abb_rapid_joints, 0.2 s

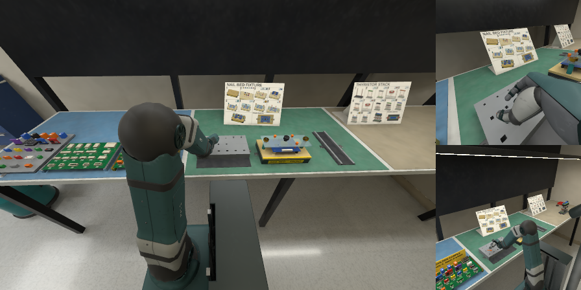R joints 102 12 133 -22 60, -17 -532 102, 40 -61 -68, -83 -56 1, 15, tips 15 26 125, 15 68 125, 6 43 75. Torso joints 609. Base. Head -92 43. Camera -63 90 648, -2 -73 -68, -100 3 0
MoveAbsJ [102.1,11.6,132.8,-21.7,60.3], vmax, fine, tool0;
g_MoveTo 14.8;
Set_thumb [15.0,25.7,124.9];
Set_index [15.3,67.8,124.9];
Set_middle [6.2,43.3,74.6];
Set_torso [608.8];
Set_base [0.0,0.0,0.0];
Set_head [-91.6,43.1];

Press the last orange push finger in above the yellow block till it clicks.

MoveAbsJ [102.9,14.5,133.6,-26.3,62.0], vmax, fine, tool0;
g_MoveTo 15.0;
Set_thumb [15.0,25.9,125.2];
Set_index [15.2,67.8,124.9];
Set_middle [6.1,43.3,74.8];
Set_base [0.2,0.0,0.0];
